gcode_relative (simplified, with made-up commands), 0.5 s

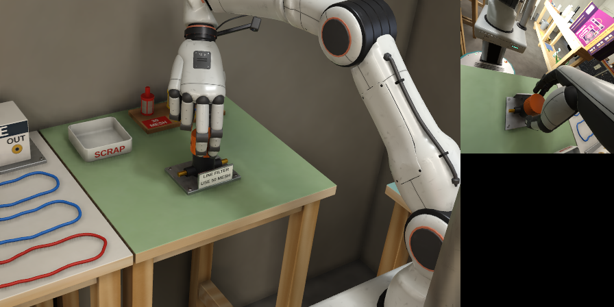R 595 119 95, -1 0 -100, -86 51 1, 69, tips 21 21 177, 33 111 178, 9 112 178, -14 57 94, -31 55 85. Camera -466 824 873, 68 -49 -54, -54 -84 8

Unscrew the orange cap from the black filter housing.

G91 G1 X0.0 Y0.4 Z-0.5 A-0.2 B0.0 C2.5 S52.6
M100 (thumb) -0.1 7.9 0.0
M100 (index) 0.0 -9.9 0.1
M100 (middle) 0.0 -6.9 -0.5
